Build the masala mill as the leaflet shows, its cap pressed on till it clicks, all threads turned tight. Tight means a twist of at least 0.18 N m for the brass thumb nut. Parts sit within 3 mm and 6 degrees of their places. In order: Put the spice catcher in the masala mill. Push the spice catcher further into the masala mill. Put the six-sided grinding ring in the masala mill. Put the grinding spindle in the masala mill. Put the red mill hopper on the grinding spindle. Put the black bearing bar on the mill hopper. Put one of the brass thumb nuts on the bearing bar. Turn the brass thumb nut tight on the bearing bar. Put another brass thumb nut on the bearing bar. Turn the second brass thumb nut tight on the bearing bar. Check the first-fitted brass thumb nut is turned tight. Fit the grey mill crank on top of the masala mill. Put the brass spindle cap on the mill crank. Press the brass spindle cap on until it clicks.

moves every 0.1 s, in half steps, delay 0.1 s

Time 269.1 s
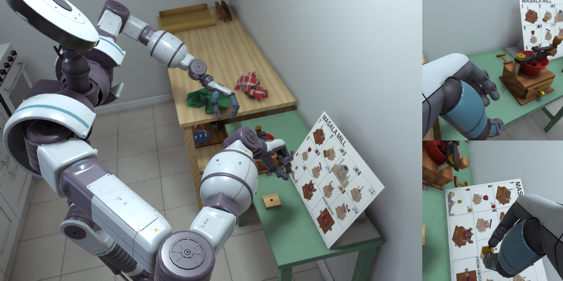C539 R543718473546587480552492585004t521542653i524576655m509556580e470661350 L493742593499581442400500502034t521469653i534415655m509415654e379636655

R481498614500492500500e556516582
R480502611500490500500e554516584
R480500611501490498500e549516586
R480500611503490499500e546516588
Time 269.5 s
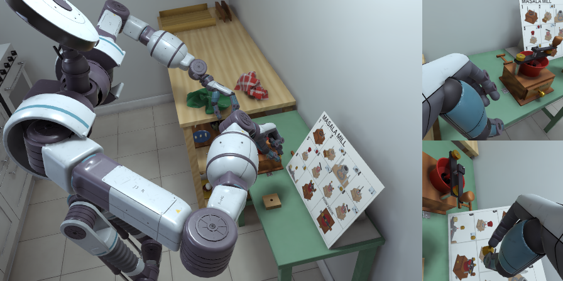C539 R539718496547587482547492588004t521542653i524576655m509556580e482665367 L493742593499582442400500502034t521469653i534415655m509415654e379636655

R482498612502492501500e542512593
R482500612500492500500e539512596
R482498612500490500500e535510597
R480500611500490500500e530510597
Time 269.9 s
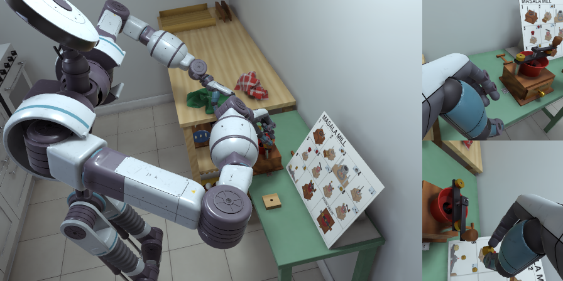C539 R535718519548587485542492591004t521542653i524576655m509556580e491667386 L494742593499582442400500502034t521469653i534415655m509415654e379636655

R481502609501490498500i501494498e527510596
R482510605501492498500t501506499i501493498e520512592
R483524593502492501500t501508498i501492498m500500499e512518583
R491536564502494501500t501510497i501491497
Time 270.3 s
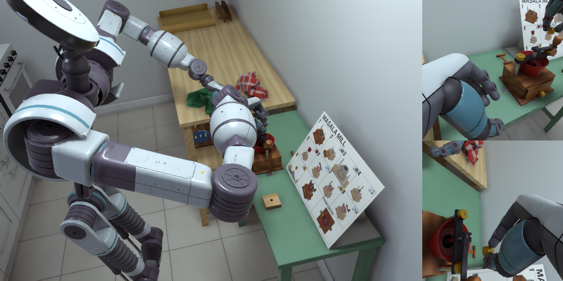C539 R531720541549587488536493593004t521541653i524575655m509556580e497669405 L493742593499582442400500502034t521469653i534415655m509415654e379636655

R494542532t501511497i502490497
R498530508t501512497i502489497m500500499
R500510500501498498500t501507498i501493498
Rt501504499i501495499
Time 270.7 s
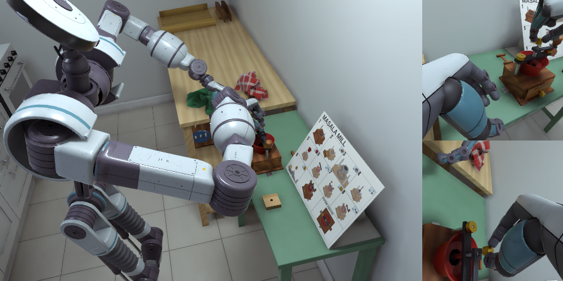C539 R531726547549587489534492594003t521542653i524575655m509556579e497674414 L494742593499582442400500502034t521469653i534415655m509415654e379636655

Rm500500501
R500502500502500501500t501505499
R499502496504500499500
R500502492506500495500
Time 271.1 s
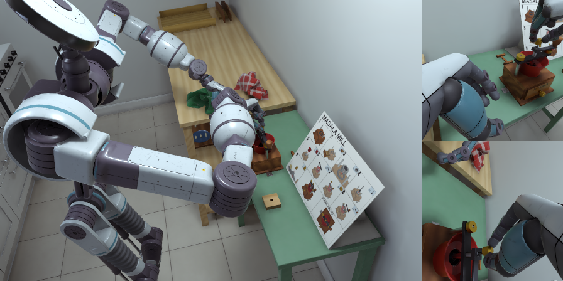C539 R531726547549587490534491594004t521541653i524575655m509556580e497674413 L493742593499581442400500502034t521469653i534415655m509415654e379636655

hold
hold
R500506500
R500514500
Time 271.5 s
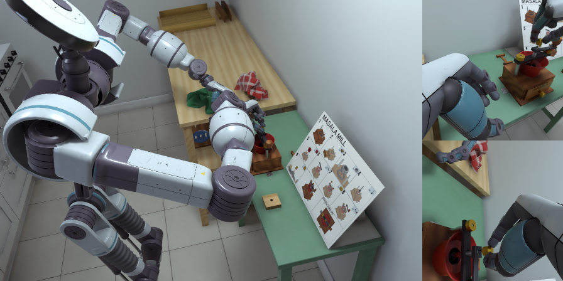C539 R531726546551586492533489594004t521541653i525575655m509556580e496676411 L494742593499582442400500502034t521469653i534415655m509415654e379636655

R500520500
R500516500
R500512500
hold
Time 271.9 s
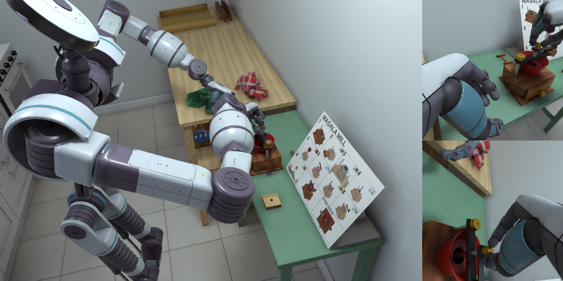C539 R531730547551586492533489594004t521542653i524575655m509556580e495678411 L494742593499581442400500502034t521469653i534415655m509415654e379636655

Rt502506498i500494498m500499501
Rt502507498i500493498
Rt501506498i500494498m500500499
Rt501502500i501498500m500501499
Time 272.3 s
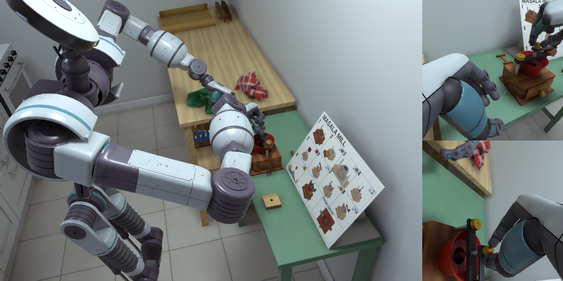C539 R531730547551586492533489594003t521542653i524575655m509555580e495678411 L493742593499581442400500502034t521469653i534415655m509415654e379636655

Rt500499500i501500500
Ri501501500
Rt500499500i500501500
Rt500499500i500501500
Rt500496500i499503500
Rt501493500i499506500m500499504
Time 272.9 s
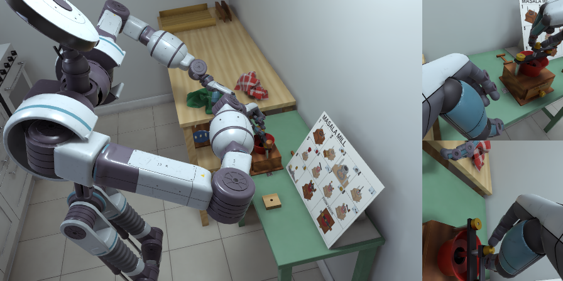C539 R531730547551586492533489594006t520540653i524577655m509556579e495678411 L493742593499581442400500502034t521469653i534415655m509415654e379636655

Ri499504500m500500507
Rm500500507
Rm500500504
Rm500500503
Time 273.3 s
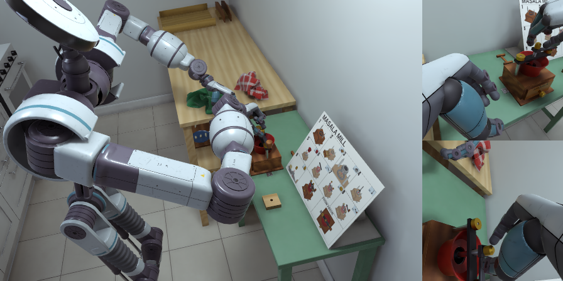C539 R531730546551586492533489594015t521534653i523582655m509555586e495678411 L493742593499581442400500502034t521469653i534415655m509415654e379636655

R500496500m500500503
R500478500503500503500e506482494
R501462498508498509500m499500503
R504464495514496517500
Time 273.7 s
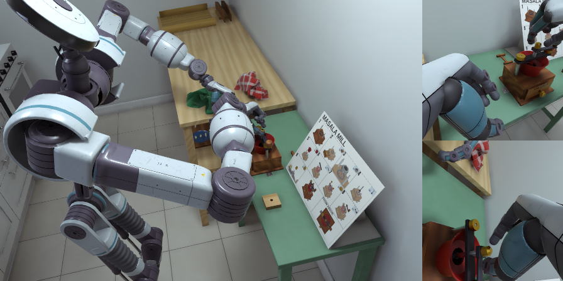C539 R531727547550586493534488593015t521534653i523582655m509555590e495677411 L493742593499581442400500502034t521469653i534415655m509415654e379636655

R506480494519494527500m500500502
R508490494522492530500m500499502
R509490492524492531500
R508490494524492531500
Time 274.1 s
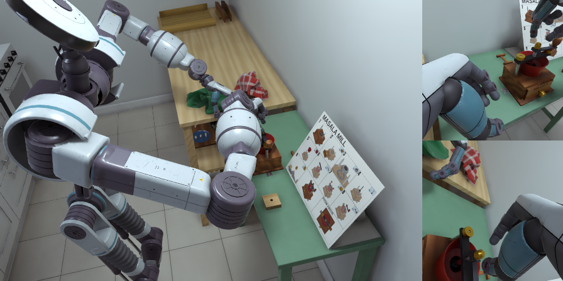C539 R531723546534594507532482593014t521533653i523582655m508555592e495675404 L493742593499581442400500502034t521469653i534415655m509415654e379636655

R508492494524492531500
R508492496521494527500
R506494494518496524500
R503496497512496516500
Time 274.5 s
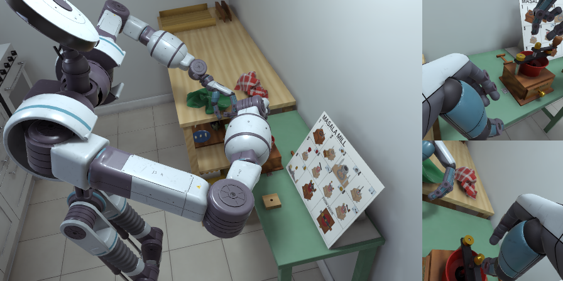C539 R532722546514596523532474591014t521533653i523582655m508554593e493675398 L493742593499581442400500502034t521469653i534415655m509415654e379636655

R503500499
hold
hold
Ri499501500
Rt518506501i500509501m500501503
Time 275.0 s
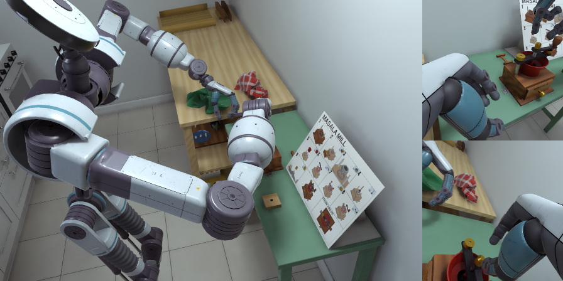C539 R532721546509596526532472591014t521533653i523582655m508554593e493675396 L493742593499581442400500502034t521469653i534415655m509415654e379636655

Rt549529490i501547496m498515539
Rt561552472i506575480m497568562
Rt543568453i511571471m497621533
Rt503569446i511546470m500616489
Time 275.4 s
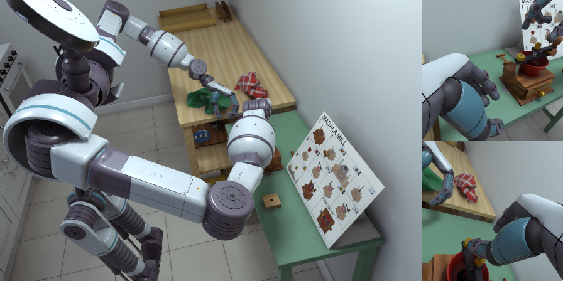C539 R532721545509596526532472591021t570560644i524629651m506573638e493675396 L494742593499582442400500502034t521469653i534415655m509415654e379636655

Rt491543464i509521482
Rt486519486i504504496m501513490
Rt497499503i498491509m500491508
Rt494484512i490455531m499443526
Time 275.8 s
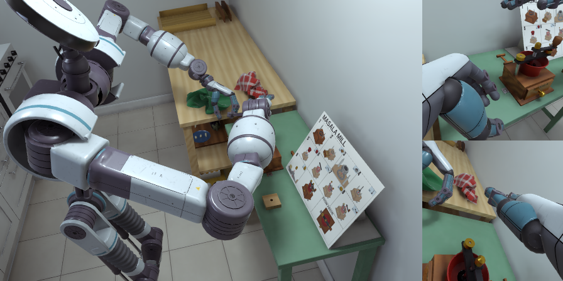C539 R532721546509596526532472591035t579625592i537675623m506686630e493675396 L493742593499581442400500502034t521469653i534415655m509415654e379636655

Rt486467516i489416533m500391502
Rt472453509i493408519m503389456
Rt462448495i499432501m504435444
Rt472463493m502481464
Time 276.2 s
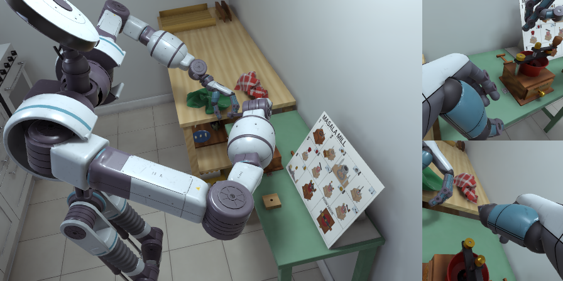C539 R532721545509596526532472591000t561594609i524594659m506573634e493675396 L493742593499581442400500502034t521469653i534415655m509415654e379636655

Rt482479494
Rt490494496i501496499m500499493
R500502500t496499496i501496499m500500494
R500516500t498499498i500497499e499502502
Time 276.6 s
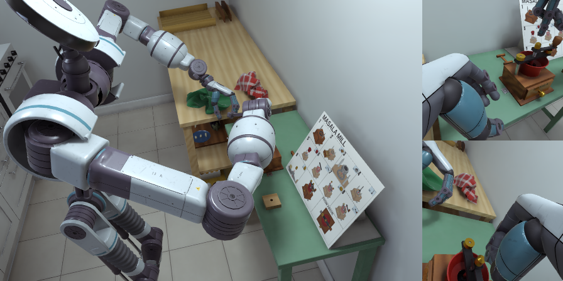C539 R532721545509596526532472591000t533555603i525563655m508554597e493675396 L494742593499581442400500502034t521469653i534415655m509415654e379636655

R502530501t498500498e497510501
R502532501e495514503
R500526500t499501499e496514501
R500516500
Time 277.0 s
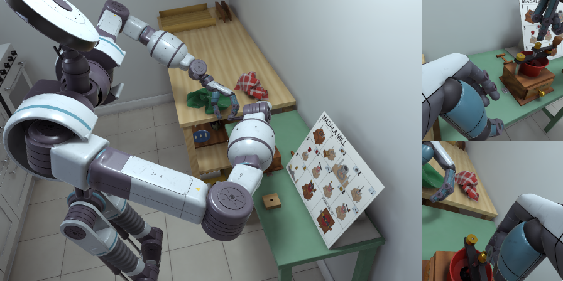C539 R532726546509596526532472591000t531554601i526561654m508554593e492676397 L493742593499582442400500502034t521469653i534415655m509415654e379636655

R500516500i500499500
R500520500
R500526500
R501530498i500499500
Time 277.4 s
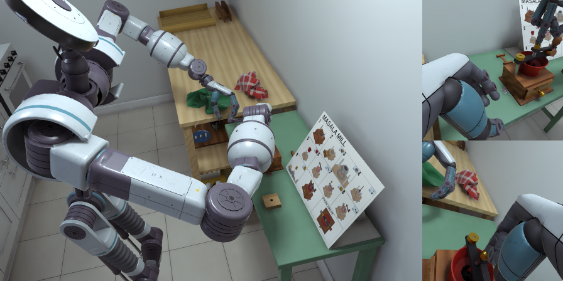C539 R532727546510596527532471590000t530555600i526560654m508554593e492677397 L493742593499582442400500502034t521469653i534415655m509415654e379636655

R503532499
R501534498i500498499
hold
Ri501497499
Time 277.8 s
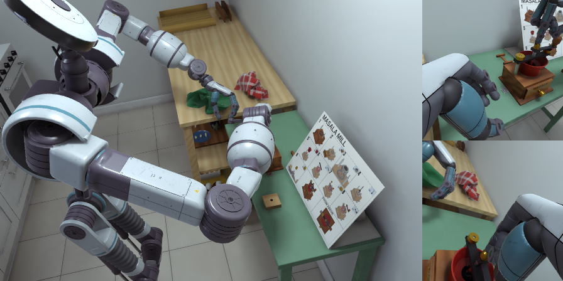C539 R532728546510596528532470590000t530555600i526561654m508554593e492678397 L493742593499582442400500502034t521469653i534415655m509415654e379636655

Ri500499500
hold
Ri500497499
R502530501i501496499
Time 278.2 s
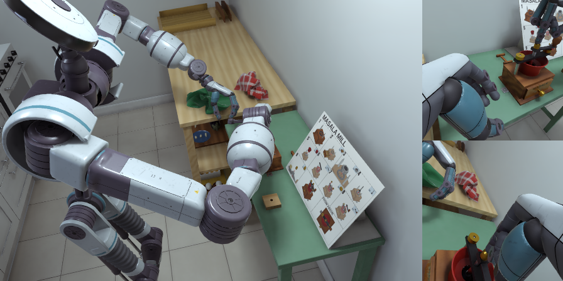C539 R532728546510595528532470590000t530555600i526561654m508554593e491678396 L493742593499582442400500502034t521469653i534415655m509415654e379636655

R502516501
R503496499i501496499
R501470498
R497444491i500497499e508464488
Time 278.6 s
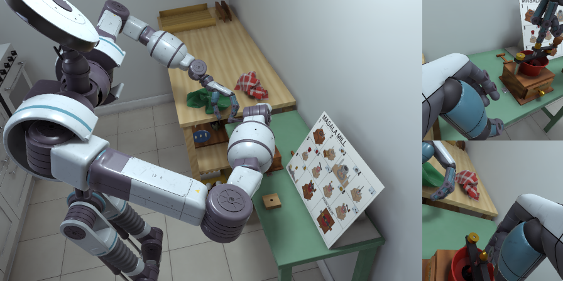C539 R532727545509596527532472590000t530555600i526559654m508554593e492678396 L493742593499581442400500502034t521469653i534415655m509415654e379636655

R481432461i499500500e497458457
R464442428i500501500e481466425
R451458407e468476406
R452466405e465478405
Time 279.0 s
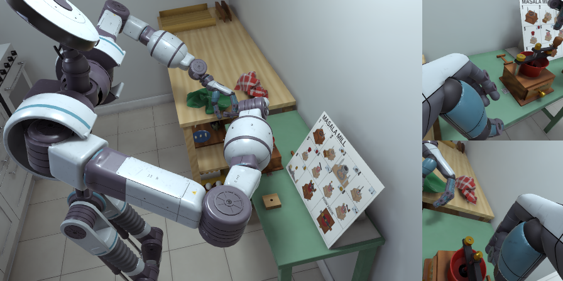C539 R527714536510596526532472590000t530554600i526560654m508554593e491671388 L494742593499581442400500502034t521469653i534415655m509415654e378636655

R462474421i500501500e468480421
R472482443499500502500e474484442
R482494471
R492498491
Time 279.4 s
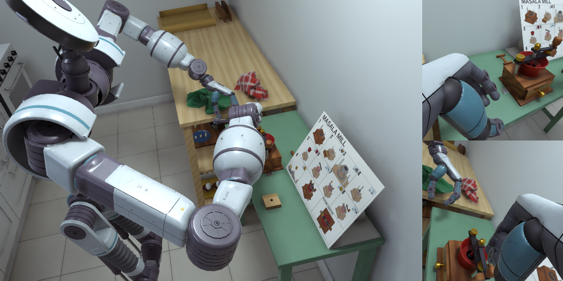C539 R520709521510596527532471590000t530554600i526559653m508554593e485668372 L494742593499581442400500502034t521469653i534415655m509415654e378636655

hold
R502502501
hold
hold
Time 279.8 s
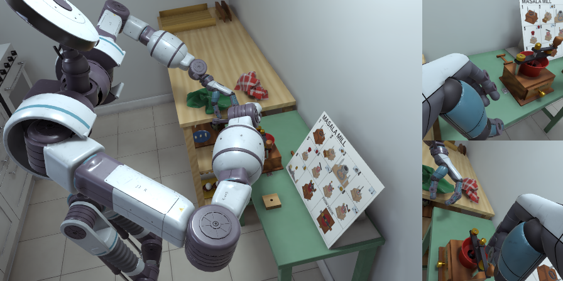C539 R520709521510596526532472590000t530554600i526559653m508554593e484667371 L494742593499581442400500502034t521469653i534415655m509415654e378636655

R501502498
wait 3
R500502500t500501502i499505501m500500501
Rt499499520i499516504m500502514
Rt495478546i498539505m498513538
